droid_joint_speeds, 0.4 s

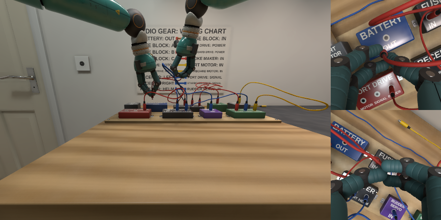R joints 128 46 -86 69 95 -71 106, 691 -67 161, 40 13 -91, 55 -82 12, 0, tips 0 -7 129, 12 3 130, -12 3 131. L joints 122 48 -86 75 -84 68 -64, 663 58 98, 31 -18 -93, -48 -88 1, 0, tips 0 7 144, 12 -12 147, -12 -2 144. Torso joints 397. Base. Head 0 13. Camera 191 0 125, 98 0 -22, 0 -100 0

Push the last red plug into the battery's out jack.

[0.00, 0.00, 0.00, 0.00, 0.00, 0.00, 0.00, 1.00, 0.000, 0.000, 0.000, 0.000, 0.000, 0.000, 0.000, 0.000, 0.000, 0.00, 0.00, 0.00, 0.00, 0.00, 0.00, 0.00, 1.00, 0.000, 0.000, 0.000, 0.000, 0.000, 0.000, 0.000, 0.000, 0.000, 0.000, 0.000, 0.000, 0.000, 0.00, 0.00]
